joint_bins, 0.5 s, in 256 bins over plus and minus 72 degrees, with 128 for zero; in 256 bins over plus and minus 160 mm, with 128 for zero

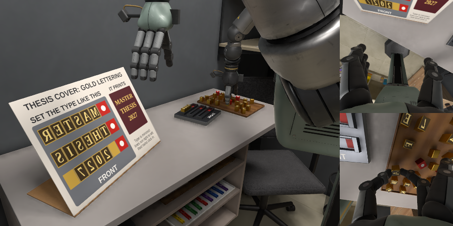R joints -14 132 -35 119 -30 13 -152, 321 -563 903, 0 -6 -100, 2 -100 6, 14, tips 0 -18 144, 23 95 135, 0 14 146, -23 90 139. L joints 145 20 -108 113 -71 48 -87, 408 51 1179, 0 0 -100, 0 -100 0, 126, tips 0 76 145, 23 -74 147, 0 -74 147, -23 -74 147. Torso joints 718. Base. Camera 147 613 1316, 35 -85 -39, -92 -38 1

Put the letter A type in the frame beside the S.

127 126 152 124 106 137 181 0 128 128 128 128 122 131 128 127 128 128 127 129 128 128 128 128 128 128 128 255 128 128 128 128 128 128 128 128 128 128 128 128 128 128 128 128
